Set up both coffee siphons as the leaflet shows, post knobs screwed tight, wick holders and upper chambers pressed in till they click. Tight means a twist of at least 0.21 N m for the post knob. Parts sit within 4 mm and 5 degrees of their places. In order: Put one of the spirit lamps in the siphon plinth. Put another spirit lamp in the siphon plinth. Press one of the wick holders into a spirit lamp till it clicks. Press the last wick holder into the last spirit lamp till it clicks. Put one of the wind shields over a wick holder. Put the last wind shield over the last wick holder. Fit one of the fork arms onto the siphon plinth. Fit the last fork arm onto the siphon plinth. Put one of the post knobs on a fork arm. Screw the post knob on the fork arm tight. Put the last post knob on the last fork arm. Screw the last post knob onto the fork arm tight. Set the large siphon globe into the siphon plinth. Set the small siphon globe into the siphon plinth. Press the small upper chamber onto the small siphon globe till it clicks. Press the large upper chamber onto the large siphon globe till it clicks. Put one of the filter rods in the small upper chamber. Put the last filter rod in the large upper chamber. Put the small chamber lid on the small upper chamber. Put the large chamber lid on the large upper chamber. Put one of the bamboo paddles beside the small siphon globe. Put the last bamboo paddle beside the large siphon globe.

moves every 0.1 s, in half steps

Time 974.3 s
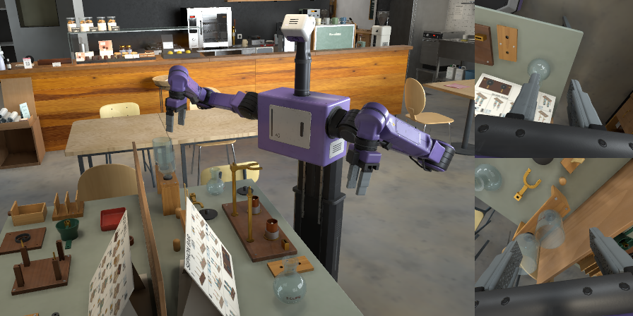C521 R433630672487599505466500406094e460615741 L588639527486599495532500405039e660625564

R506470524499510499500
R505480526500508500500
R505482526501508499500
R505484526501508499500
R505484526500508500500
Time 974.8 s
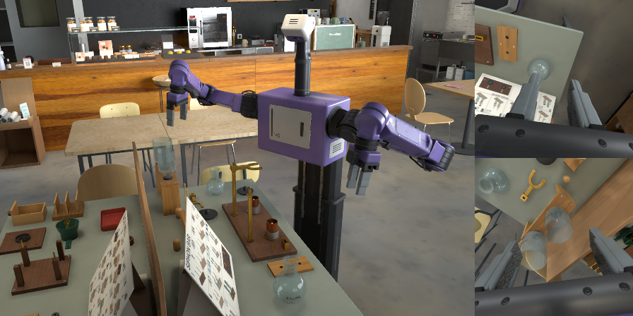C521 R434626677488599505461500408094e463612744 L588639527486599495532500405039e660625564

R505484526500508500500
R505484526499508499500
R509498547500512497500e544484538
R514520575499520496494e576488560
R518556594499528496500e606498576
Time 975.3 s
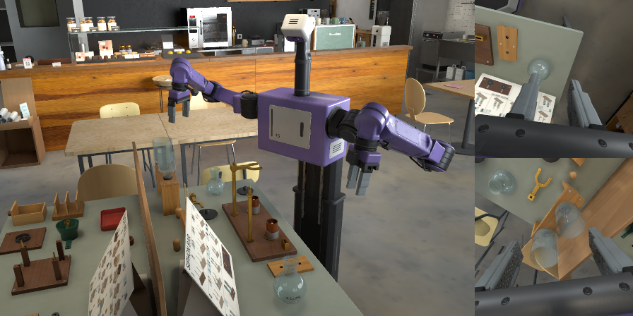C521 R436626686490599506453500412088e469609750 L588639527486599495532500405039e660625564

R519588590497532497489e610518572
R518616571496534496500e598534556
R513634548496536496493
R510644534496536496500
R508646526496536496493
